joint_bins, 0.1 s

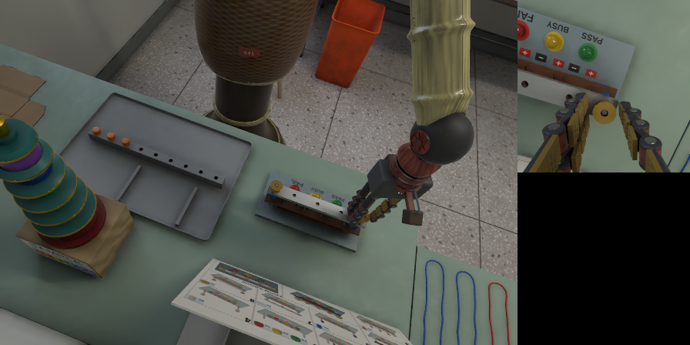R joints -24 47 26 61 0 46 -161, 689 292 110, -1 0 -100, -8 100 0, 36. Torso joints 340. Base. Camera 1016 -1 743, -53 8 -84, -6 99 13

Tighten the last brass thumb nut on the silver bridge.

128 128 128 128 128 128 128 27 128 128 128 128
